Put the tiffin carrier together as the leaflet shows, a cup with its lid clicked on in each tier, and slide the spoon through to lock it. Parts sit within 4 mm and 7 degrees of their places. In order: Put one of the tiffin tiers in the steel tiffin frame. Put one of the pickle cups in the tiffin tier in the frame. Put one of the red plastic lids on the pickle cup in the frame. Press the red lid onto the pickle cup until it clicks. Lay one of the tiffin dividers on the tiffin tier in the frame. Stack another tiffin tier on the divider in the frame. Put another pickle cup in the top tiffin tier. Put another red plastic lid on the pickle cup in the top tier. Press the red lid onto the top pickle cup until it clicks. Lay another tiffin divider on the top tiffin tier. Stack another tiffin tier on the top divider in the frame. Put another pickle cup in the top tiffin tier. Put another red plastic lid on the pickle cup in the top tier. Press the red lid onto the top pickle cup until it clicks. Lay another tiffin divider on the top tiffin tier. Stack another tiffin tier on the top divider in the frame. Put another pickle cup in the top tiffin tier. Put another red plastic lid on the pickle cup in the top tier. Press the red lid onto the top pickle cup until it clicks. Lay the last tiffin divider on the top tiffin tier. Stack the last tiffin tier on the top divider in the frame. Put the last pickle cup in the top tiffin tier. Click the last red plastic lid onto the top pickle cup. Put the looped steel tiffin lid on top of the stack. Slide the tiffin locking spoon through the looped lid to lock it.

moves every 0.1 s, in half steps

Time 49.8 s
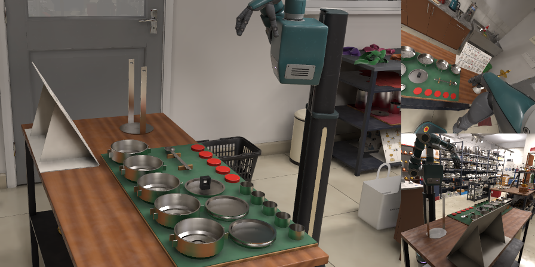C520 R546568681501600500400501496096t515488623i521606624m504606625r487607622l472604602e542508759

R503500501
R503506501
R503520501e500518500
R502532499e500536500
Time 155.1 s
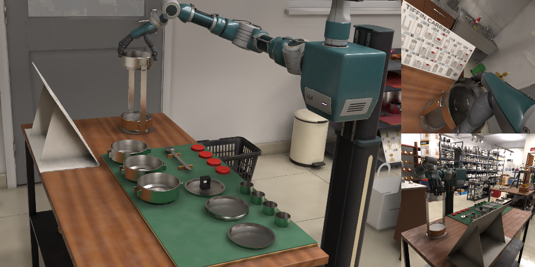C520 R442609752494600500400494496096t515481619i521613620m504614621r487611620l472606601e546587770

R504508500
R502508499
R502506499
hold
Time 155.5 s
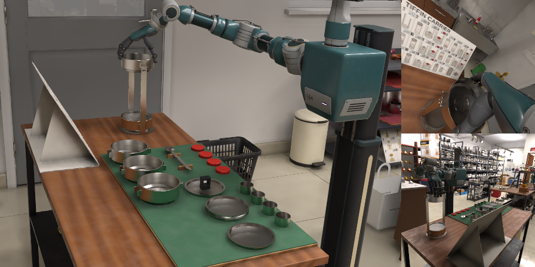C520 R441611752494600500400494496096t515481619i521613620m504614621r487611620l472606601e547586770

Rt495517504i499482505r502489503
hold
hold
R503518498
R503542498
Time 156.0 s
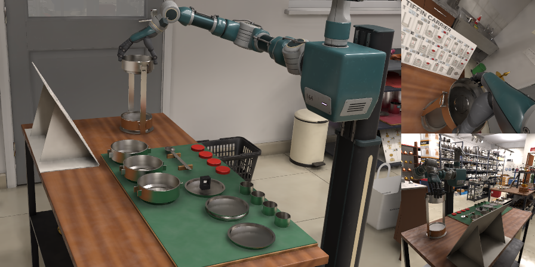C520 R441614752494600500400494496096t515480619i521613620m504614621r487611620l472606601e547586770

R503566498
R503578498
R503584498
R503586498
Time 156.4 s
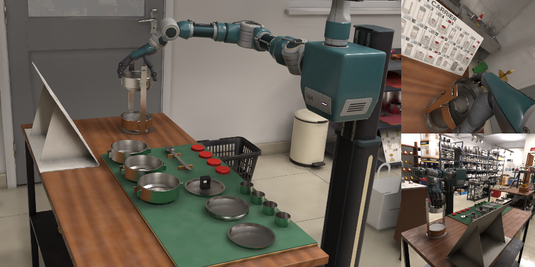C520 R441631752494600500400494496096t515480619i521613620m504614621r487611620l472606601e549585771

R502586499
R502584499
R503582498
R503576498
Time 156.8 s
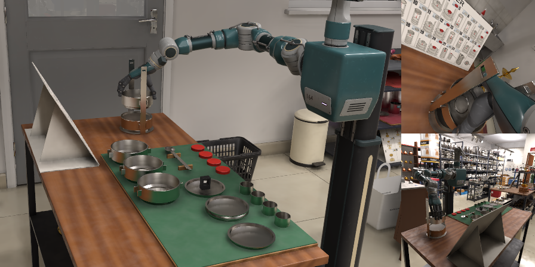C520 R441649752494600500400494496096t515480619i521613620m504614621r487611620l472606601e548586771

R502558496
R502538496r502488503
R503522498
R503514498
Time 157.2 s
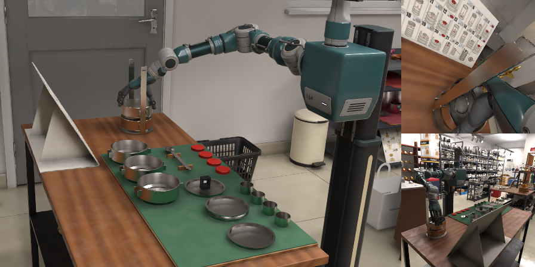C520 R441657752494600500400494497096t515480619i521613620m504614621r487611620l472606601e547588770

R503510498
R503508498
R502504499
hold
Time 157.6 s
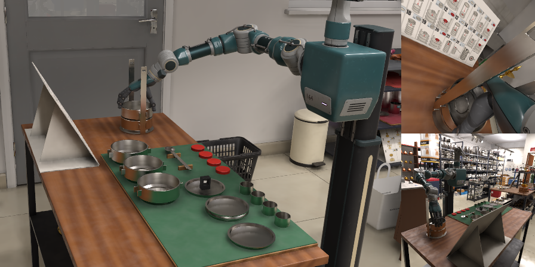C520 R441659752494600500400494497096t515480619i521613620m504614621r487610620l472606601e546589770

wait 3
Rt497509503i500491503m501495501r501494502
Rt499500500i500500501m500500501r500500501
Rt500499499i500501499m500501499r500501499l500501499
R503500498t500499499i500501499m500501499r500501499l500502499
Rt500499499i500501498m500502498r500502498l500504497
Rt499498499i500502498m500503498r500503498l499506496
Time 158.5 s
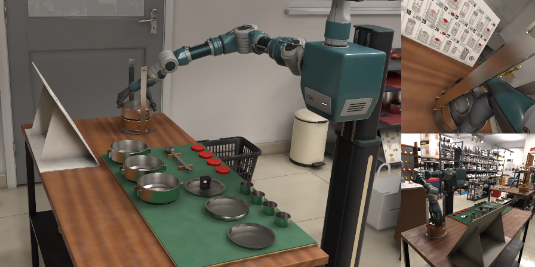C520 R441659752494600500400494497096t515477617i522616618m504616620r487613618l472607600e546589770

Rt500494496i499506495m500506495r500508494l500507495
Rt500494496i499505497r500508494l500510492
Rt498497498m500503498l500507494
Rt500500499
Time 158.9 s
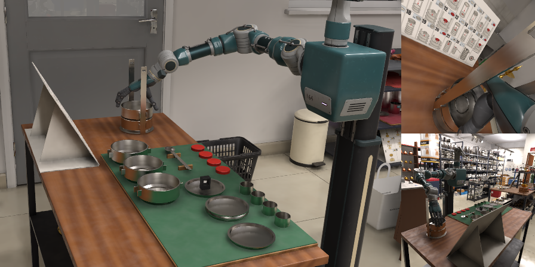C520 R441659752494600500400494497096t514472614i521621614m504622616r487622612l472617593e546589770

R503490498t500501500
R503476498t501500500l500501499
R503466498
R503466498
